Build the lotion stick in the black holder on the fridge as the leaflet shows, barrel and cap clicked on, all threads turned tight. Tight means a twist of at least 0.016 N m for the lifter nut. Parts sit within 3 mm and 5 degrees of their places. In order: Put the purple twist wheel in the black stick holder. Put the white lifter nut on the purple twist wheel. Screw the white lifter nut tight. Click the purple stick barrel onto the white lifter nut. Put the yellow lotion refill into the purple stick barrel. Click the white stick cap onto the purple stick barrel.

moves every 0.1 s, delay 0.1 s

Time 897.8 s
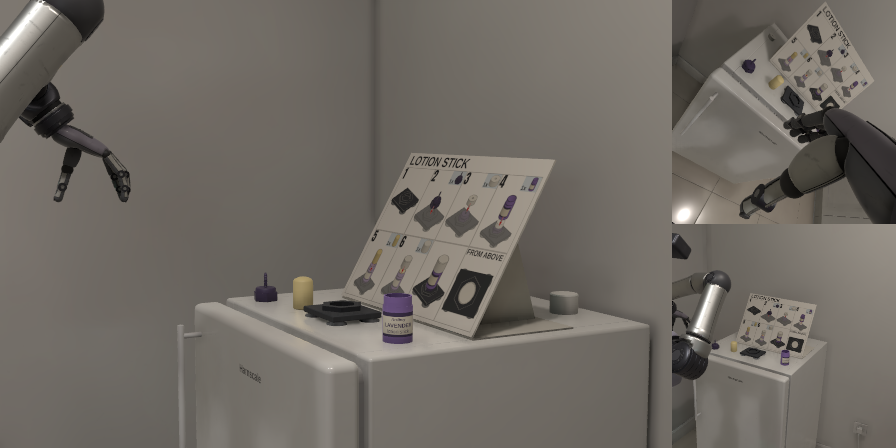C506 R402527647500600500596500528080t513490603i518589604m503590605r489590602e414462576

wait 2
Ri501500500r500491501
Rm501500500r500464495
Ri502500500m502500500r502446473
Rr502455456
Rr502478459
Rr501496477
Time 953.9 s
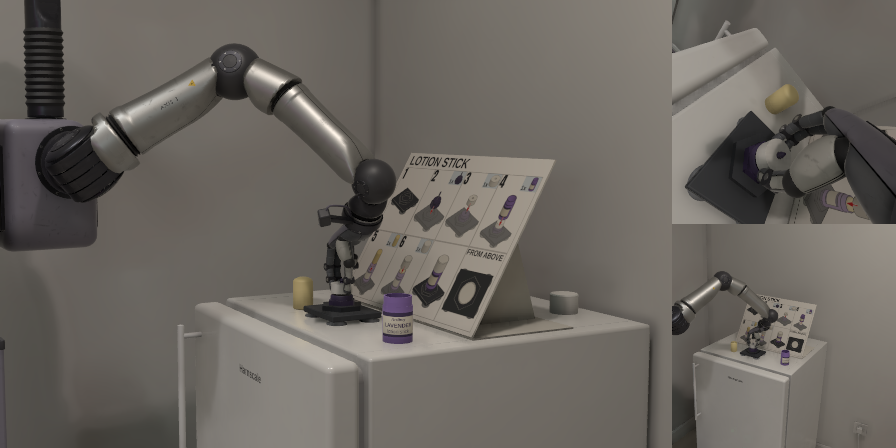C506 R502565660500600500479500598029t512518604i520560605m506560605r492534553e456474661

R499500501500568500500r500500498
R499500500500568500500
R499500500500568500500r500500498
R499500500500567500500
R499500500500567500500
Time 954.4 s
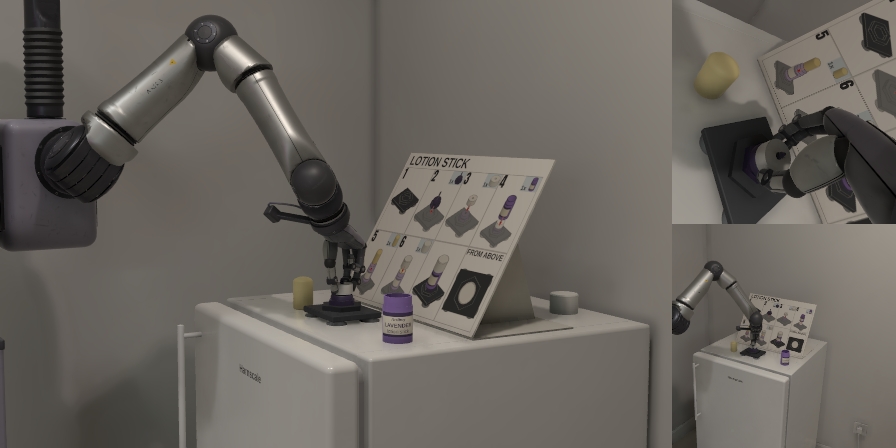C506 R502565661500600500571500570029t512517604i521559605m506560605r492534550e446464666

R499501500499567500500r500501499
R499501500499568500500
R498501501500567500500
R498501501500560500500
R498500501500551500500r500501499
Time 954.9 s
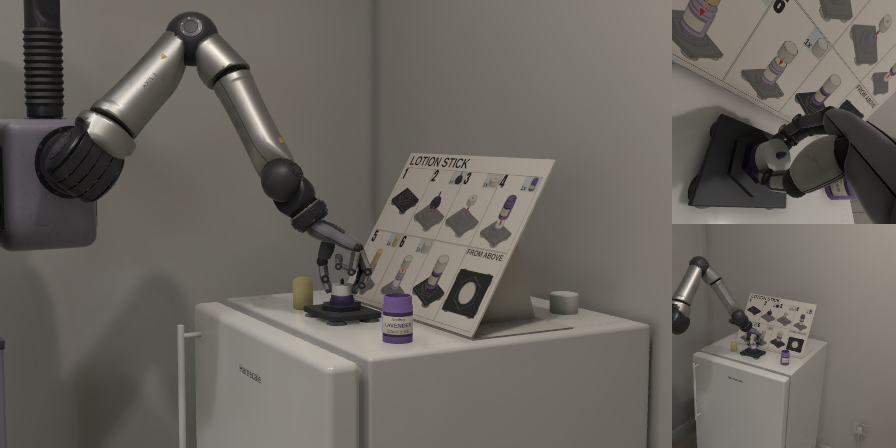C506 R502566660500600500598500480029t513518604i521560605m506560605r492535549e436464684

R499500501500544500500
R499500501500542500500e498511516
R499500500500541500500
R499500500499542500500
R499500500499542500500
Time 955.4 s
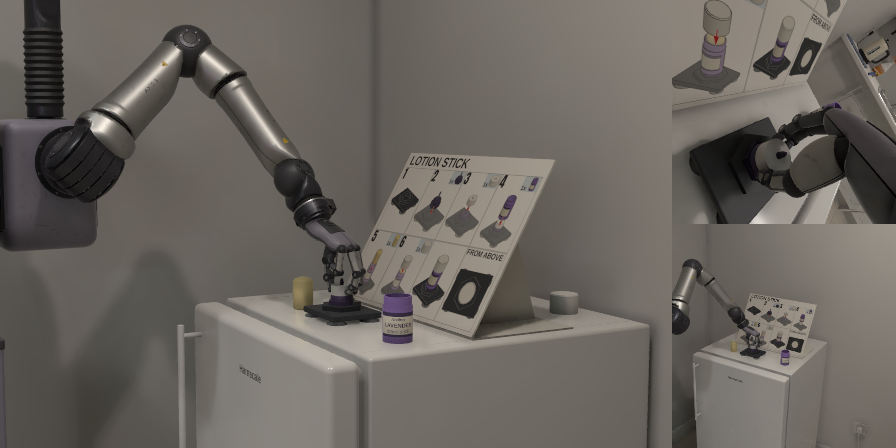C506 R502566660500600501565500424029t511518604i521560605m506560605r492536548e435469692

R499500501500542500500e513512501
R499500501500541500500t505508499e517510494
R499500500500539500500t505507499
R498500499500528500500t506507499m499496499
R500499500500515500500t506508499i498496499
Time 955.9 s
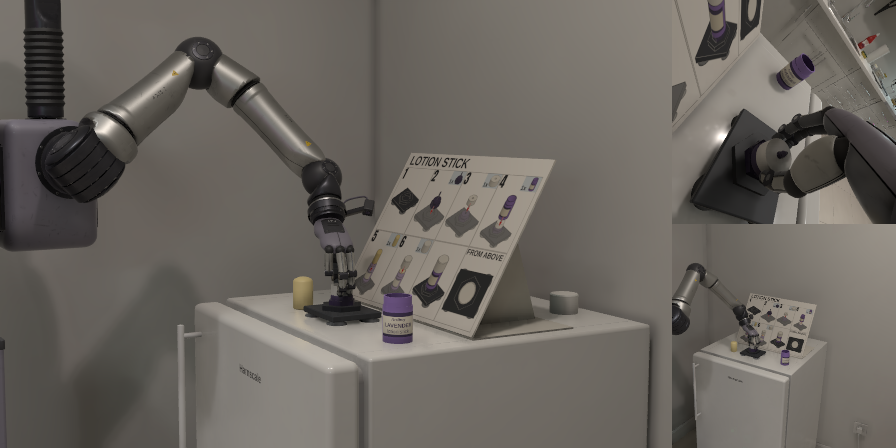C506 R501566660500600500511500401029t510518604i521560605m506560605r492536548e441474691

Rt507508499
hold
hold
R500497500t506506499i499496499m500498499
R500495500t502502500i500499500m500499500
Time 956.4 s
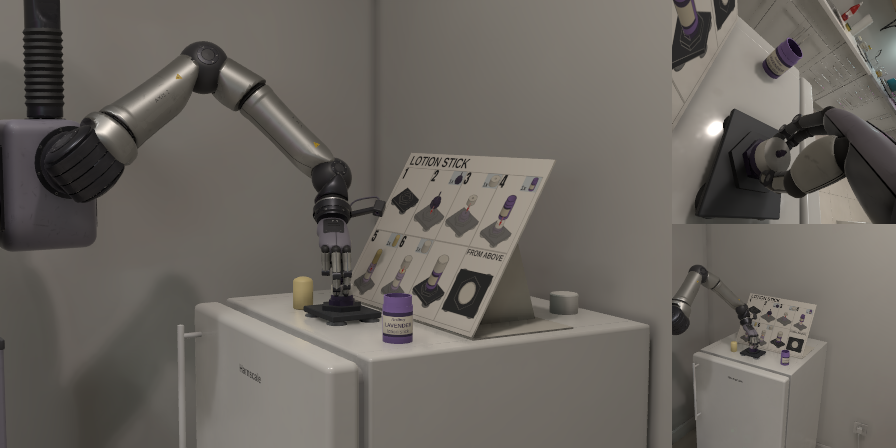C506 R501566660500600500503500400029t509518604i520560605m505559605r492536548e442474691

R500493500t500499500i500501500m500501500
R500489500t500498500i500502500m500503500
R499481499t500497500i500503500m500504500
R500474496500497500500t500496500i500504500m500505500
R507468482500488500500t502489500i500511500m500512500r500499503
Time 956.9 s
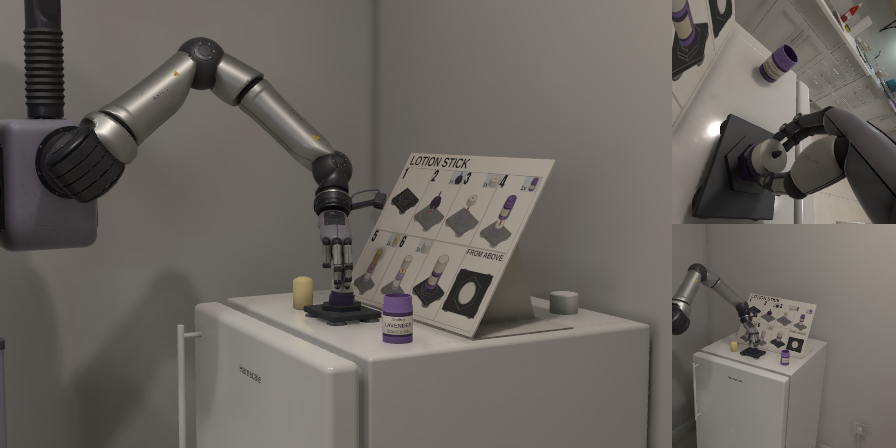C506 R502560660500600500504500400035t509515604i521564605m505563605r492536548e439471690

R515467466500477500500t502485500i500514500m500515500r500498505
R523474449500466500500t503488500r500498505
R528484438500457500500r500499504
R530494433499453500500r500500503e513482436
R530501433499453499500i499501500
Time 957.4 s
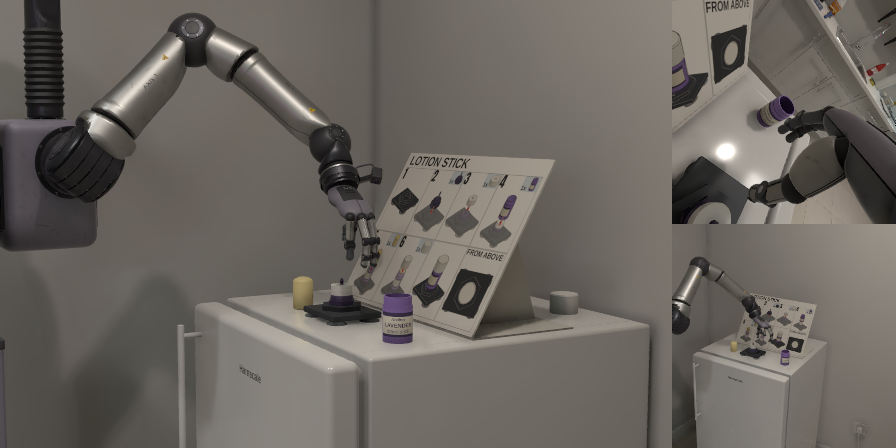C506 R512551640500600500549501413063t512501604i521577605m505578605r492533554e440462674

R527506438500460499500
R524510445500469499500
R518512458500481499500
R512512471
R507508486
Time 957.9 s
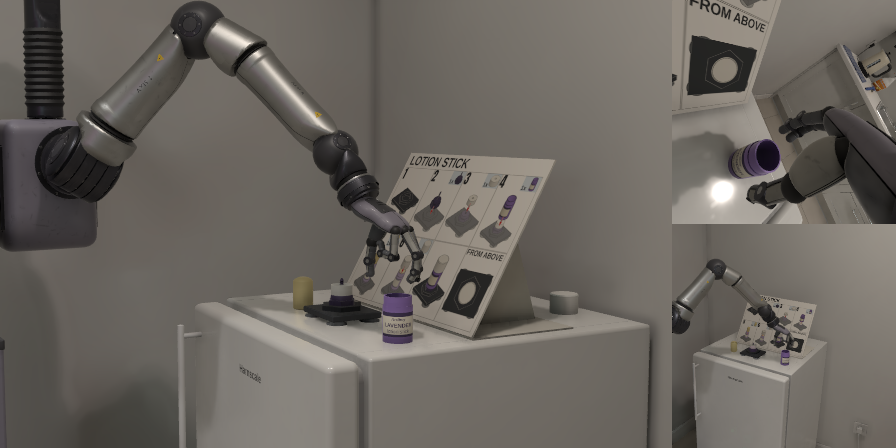C506 R521555618500600501581501441064t512501604i520578605m505578605r492534555e446463647

hold
R500500499
hold
R499499500
hold
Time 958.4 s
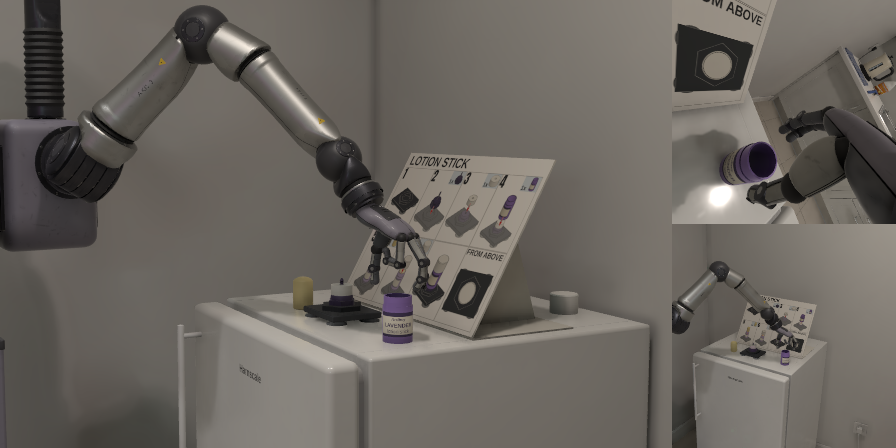C506 R522556616500600500581500441064t512501604i520578605m505578605r492534555e447464646

R500503501t500505500i500495500m500495500
R500509501
R500516501499500500500t500505500i500495500m500495500
R500522500t500505500i500495500m500495500
R500522500t500505500i500495500m500495500
R499519500t500505500i500495500m500495500
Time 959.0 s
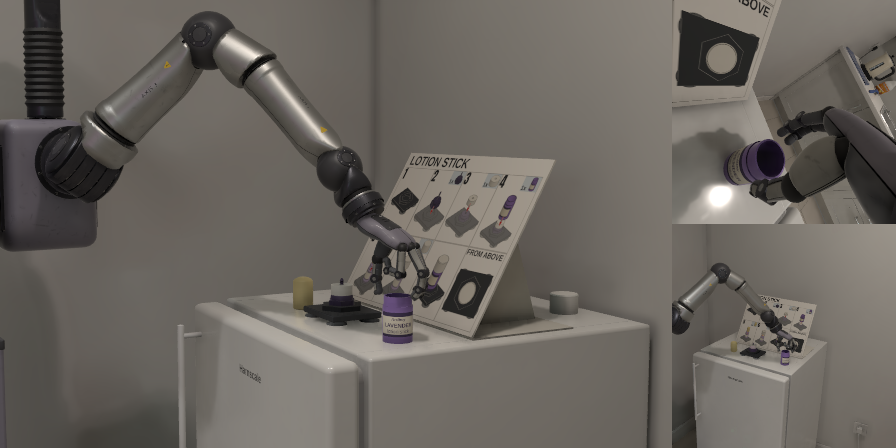C506 R523562616500600500581500441052t512507604i520571605m505571605r492534555e452468649

R499512501t500505500i500495500m500495500
R498506501t500505500i500495500m500495500
Rt500504500i500495500m500495500
Rt500499500i500498500m501495500
Rt501505500i500498500m500498500
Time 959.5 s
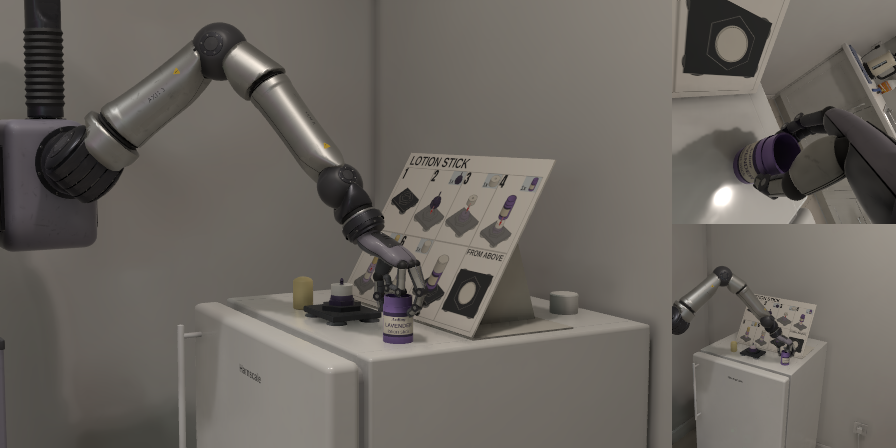C506 R523566617500600500581500441040t512512605i520565605m505565605r492534555e453470651

Rt501516498i500494499m500495498r500500498
R499493501t502526494i499489498m500491497
R499482502t502526494i499488498m500489497r500500497
R495469511t502526493i499486497m500487496
R487458527500498500500m500486496r500500498
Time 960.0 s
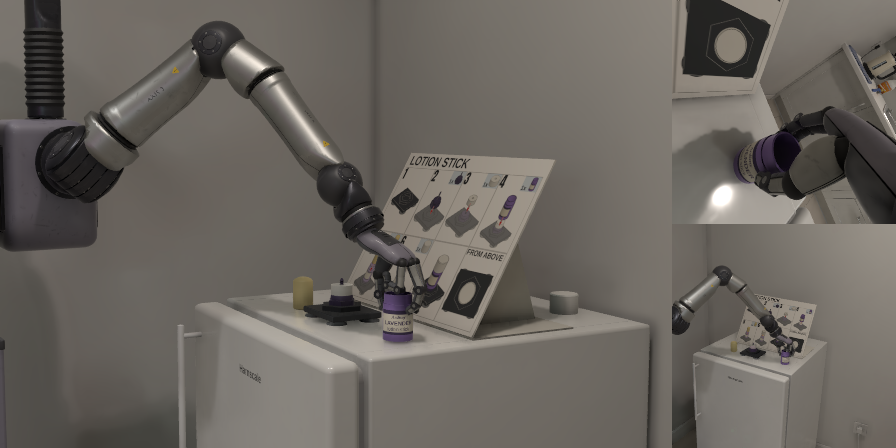C506 R522563617500600500581500441037t513514604i520565605m505564605r492534553e451467650

R479456545500497500500r500500498
R473461558500495500500i498486497r500500498
R469470566500495500500e460474534
R467478569500495501500t502526493r500500498
R468486567500496501500
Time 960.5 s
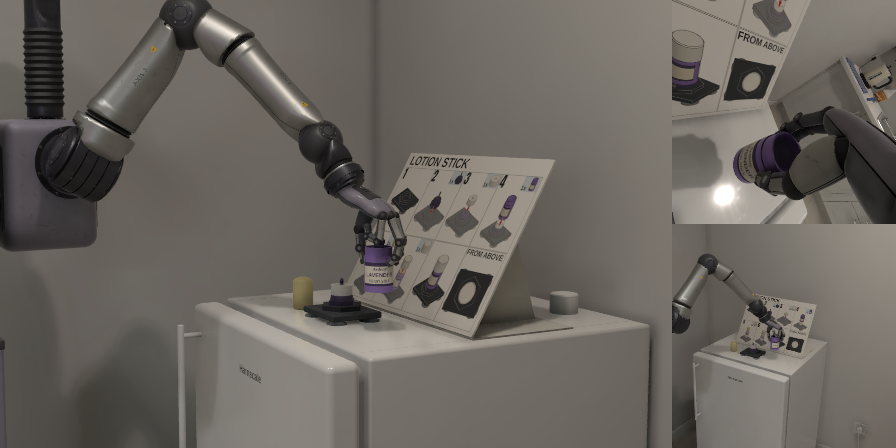C506 R513548637501600500584499445037t513514604i521564605m505564605r492534550e435455662

R470493562500497501500
R476500550r500501498
R483507536
R490509521
R495507510501499500500
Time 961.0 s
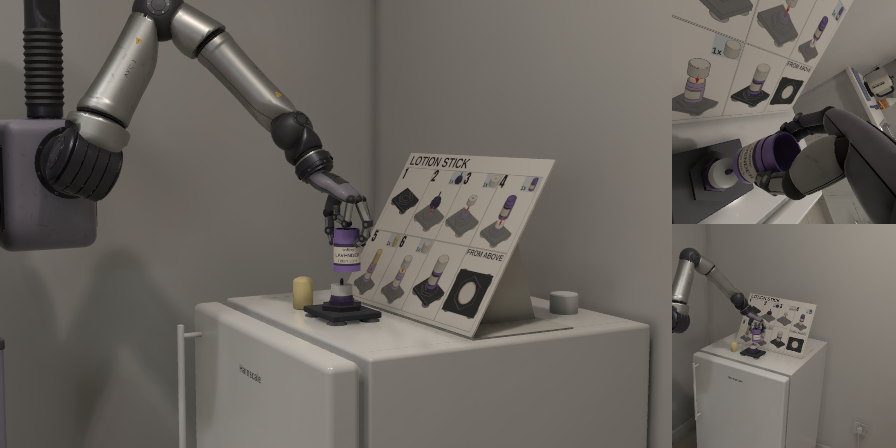C506 R503547659500600499585500448037t513514604i521564605m505564605r492535547e426454676

Rr500501499
hold
hold
R498501500
R498504500
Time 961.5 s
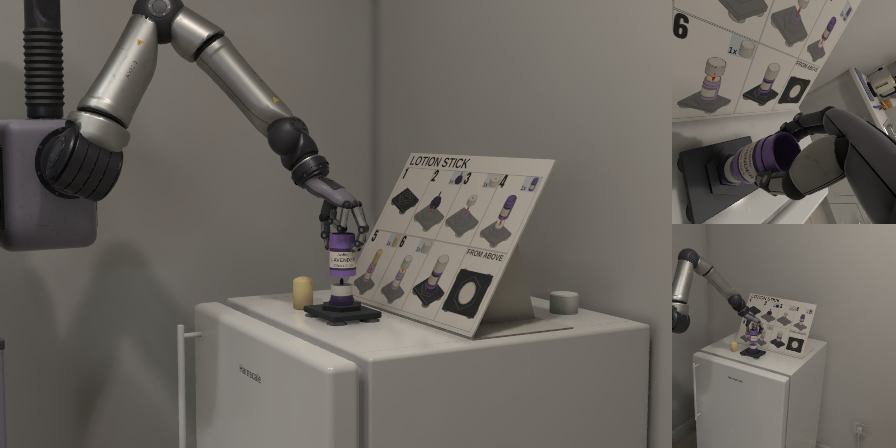C506 R502548660500600500586500449037t513514604i521564605m505564605r492536546e426454676

R498509500
R499512501
R499514501
R499515501
R499515501
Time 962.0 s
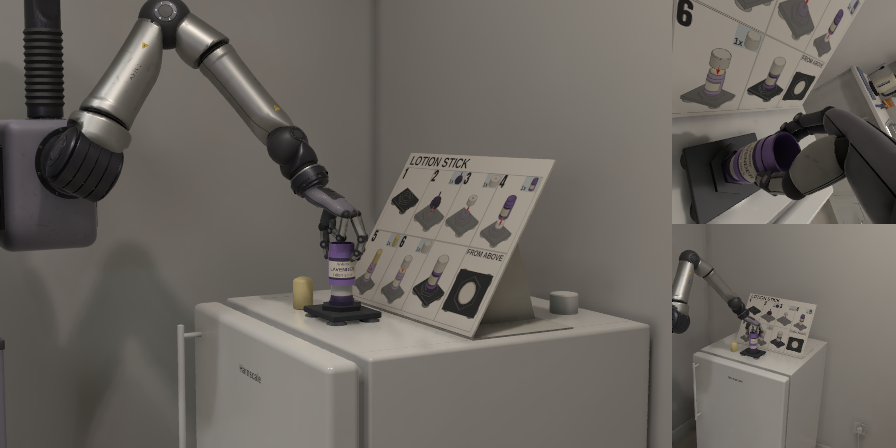C506 R502553660500600500586500449037t513514604i521564605m505564605r492536546e428457680

R499514500
R499512500
R499510500499500500500
R499510501
R499512501
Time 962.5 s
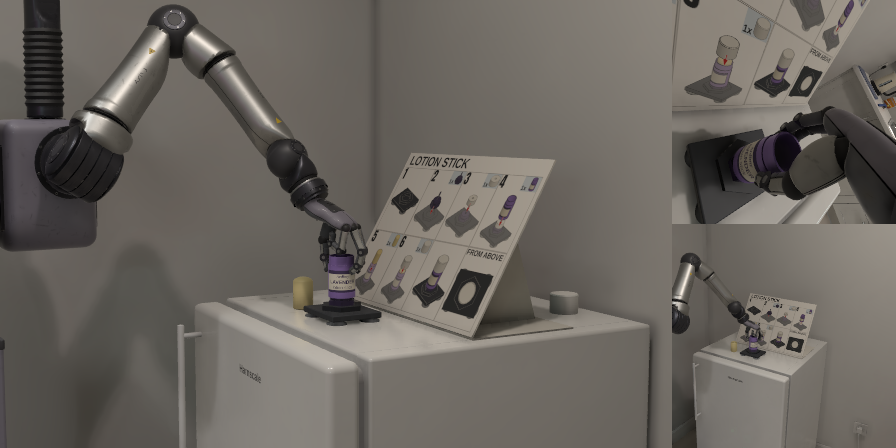C506 R502557660500600500586499449037t513514604i521564605m505564605r492536546e431460684

R500514500
R500515500
hold
R499511500
hold
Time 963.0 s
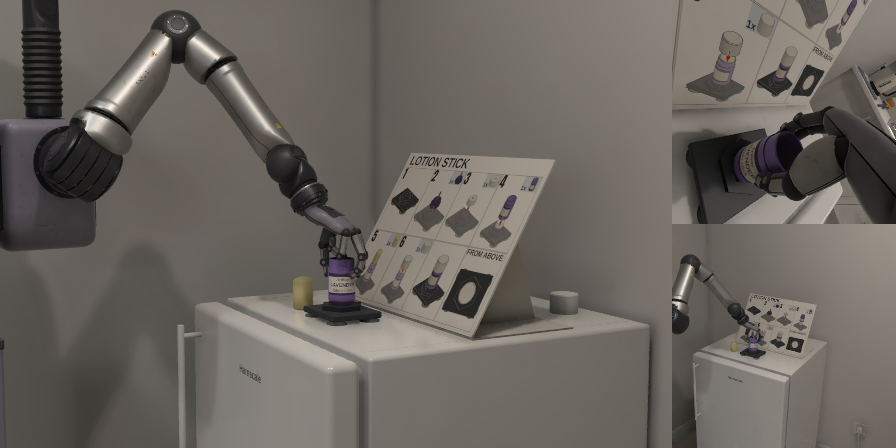C506 R502559660501600500586499449037t512513604i521563605m505563604r492536546e432462685

hold
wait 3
Re505502497
hold
Re506500493
hold
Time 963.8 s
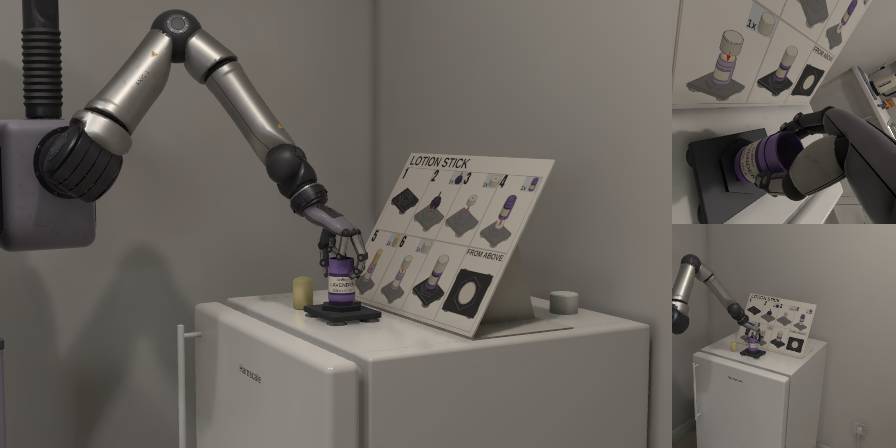C506 R502559660501600499586499449037t512513604i521563605m505563604r492536546e432461684

Re507499490
Re508498486
Re509496480
R499509500e511495474
Re513495466
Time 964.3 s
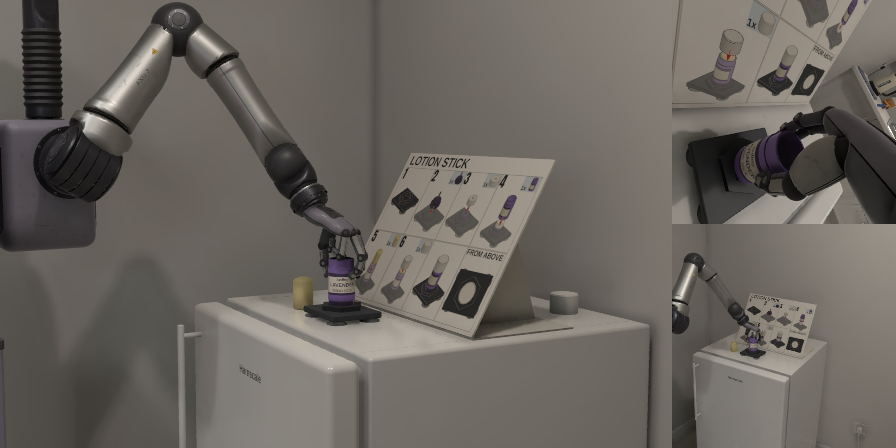C506 R502560660501600499586499449037t513513604i521563605m505563604r492536546e434458675

Re514496457
Re515499450
Re516503444
Re517508440
Re517514438
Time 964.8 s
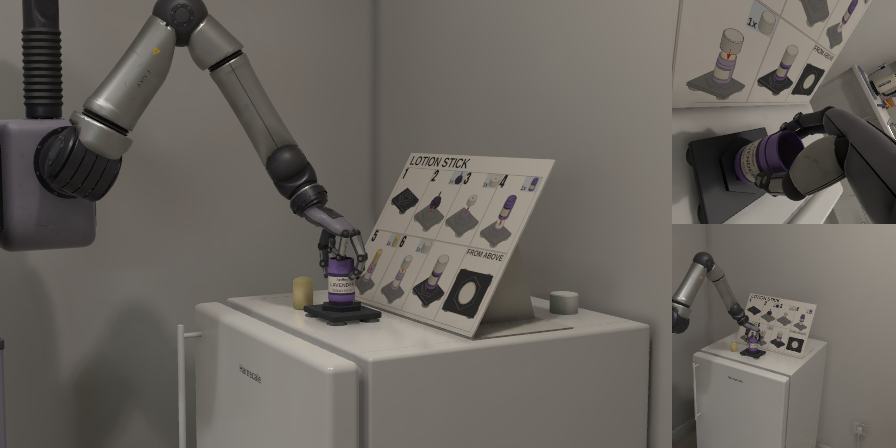C506 R502560660501600499586499449037t513514604i521563605m505563604r492536546e439457654

Re517520438
Re516526440
Re516532442
Re515537445
Re513542448
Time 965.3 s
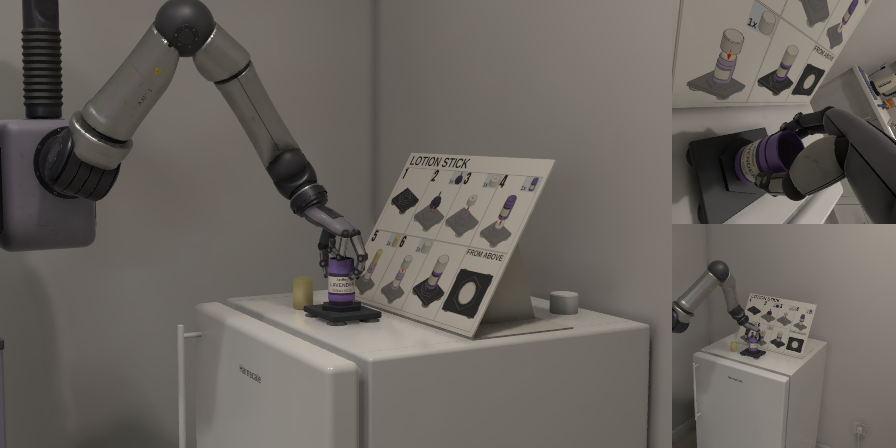C506 R502560660501600499586499449037t513514604i521563605m505563604r492536546e444466629

Re512546453
Re511550458
R499508501e510552463
R499507500t502520496i498490499m500491498e507549469
R499502500t501507500i499497500m500497500e503535479
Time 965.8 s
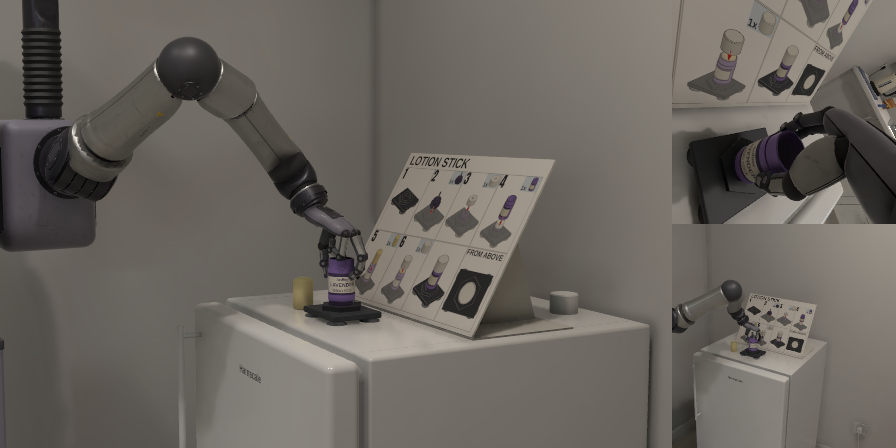C506 R502560660501600499586499449037t512514604i521563605m505563604r492536546e448485612

R499496500t500499500i500501500m500501500
R499493500t500498500i500502500m500502500
R499489500t500497500i500503500m500503500
R499480501500499500500t500496500i500504500m500504500
R498470503500497500500t500492500i500508500m500509501r500499504e493499493
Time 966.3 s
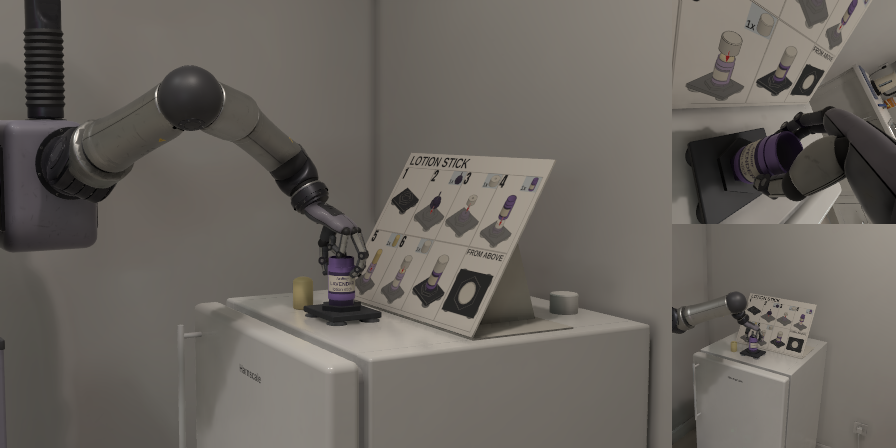C506 R502557660500600499586500449043t512510605i521567605m505566604r492536546e447489608

R493462510500492500500t500494500m500507501r500498506e492500491
R485462520500486500500t500497500i499504500r500498507
R473479536500478500500
R464502549500473500500r500500503
R463523551500474500500r500500502
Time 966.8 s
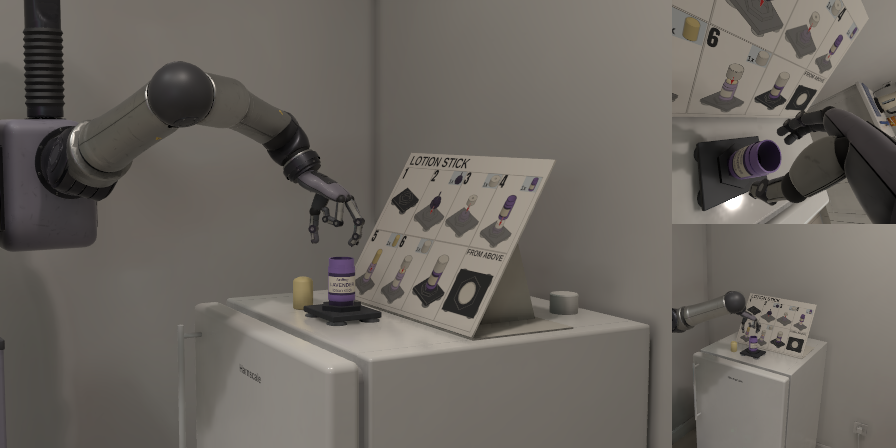C506 R496545668500600500594500466056t512505605i520573605m505574605r492533554e445486608

R468535544500478501500e516495522
R477535531501486501500e517504518
R486530519501492501500e515508513
R493519509
hold
